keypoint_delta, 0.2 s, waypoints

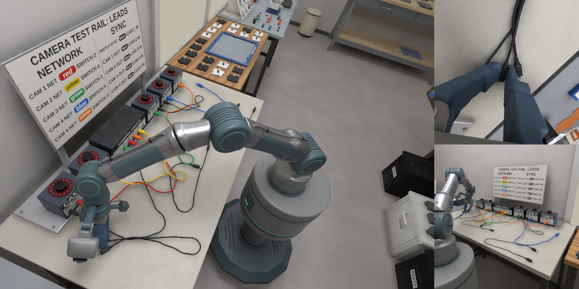R -217 830 273, 4 94 -34, 12 -34 -93, 11. Base. Camera 842, 13 74 66, 99 -17 0

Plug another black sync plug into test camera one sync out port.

R500487501501495490498503511 B500500500
